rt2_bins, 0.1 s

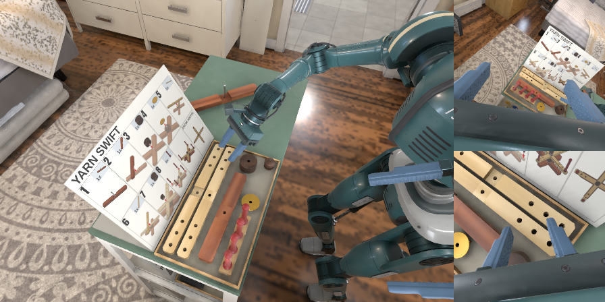R 530 -96 70, 49 31 -81, 52 -85 -1, 50. L 335 298 463, 86 -9 -50, 1 -98 20, 110. Base. Camera 523 433 777, 1 -60 -80, -100 -5 2

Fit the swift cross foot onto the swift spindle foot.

0 126 146 127 129 129 149 138 128 128 128 128 128 128 0 128 128 128
